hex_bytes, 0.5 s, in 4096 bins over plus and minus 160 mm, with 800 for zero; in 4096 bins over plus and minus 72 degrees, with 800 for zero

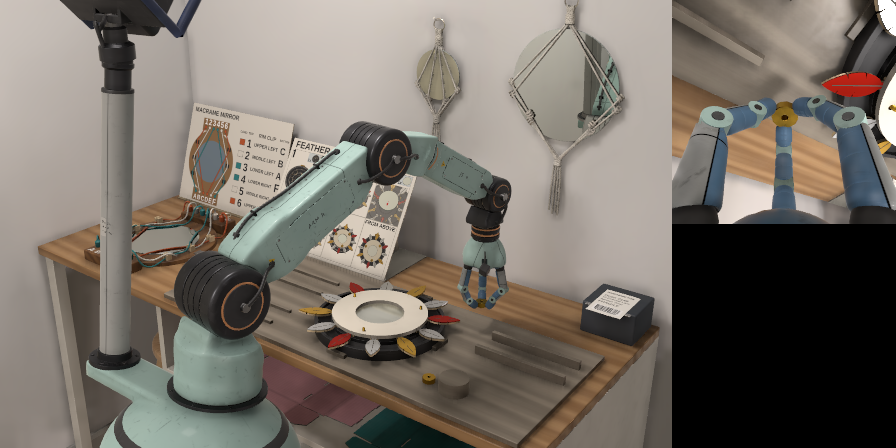R 303 866 1653, 0 100 0, -78 1 63, 21, tips 0 -18 146, 16 9 146, -17 10 146. Base. Camera 950, -1 38 92, 100 2 0

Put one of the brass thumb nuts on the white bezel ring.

97EB2772B8047FF337F5180080E7F57E77F17F281E7F27F2800800800
